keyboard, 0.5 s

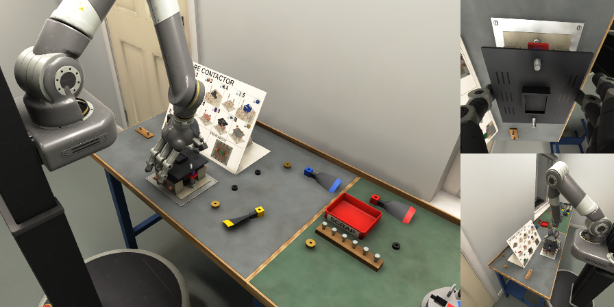R -179 737 949, -19 97 17, -70 -1 -71, 119, tips 0 -75 176, 30 95 176, 0 68 178, -30 96 176. Base. Camera 831, -1 60 80, 100 1 0

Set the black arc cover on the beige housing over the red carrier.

> z9 thumb 0 -25 -2 middle 0 35 0
